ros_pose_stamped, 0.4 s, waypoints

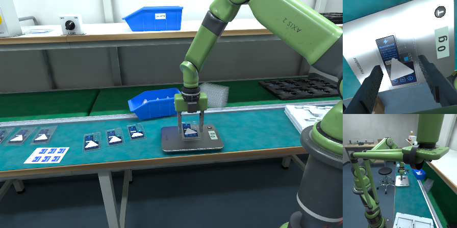R 437 -31 51, -1 -1 -100, -75 -66 1, 66. Camera 23 581 490, 57 -69 -45, -78 -63 -2
pose: {position: {x: 0.4369, y: -0.0313, z: 0.0507}, orientation: {x: 0.912, y: -0.411, z: -0.002, w: 0.004}}
gripper: {position: 0.0656}

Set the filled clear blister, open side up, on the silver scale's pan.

pose: {position: {x: 0.4490, y: -0.0202, z: 0.0452}, orientation: {x: 0.915, y: -0.404, z: 0.000, w: 0.000}}
gripper: {position: 0.0639}
